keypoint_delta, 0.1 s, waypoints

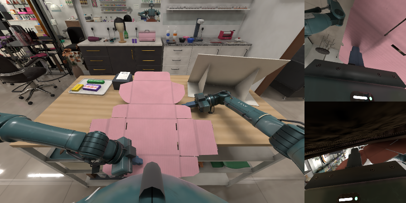R 180 428 448, -95 31 1, -1 0 -100, 0. L -52 467 168, 52 85 10, -17 -2 99, 0. Base. Head 0 41. Camera 1297, 0 66 75, 100 0 0

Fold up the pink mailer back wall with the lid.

R450500500500500500500500500 L500499501500500499500500499 B500500500 E499500
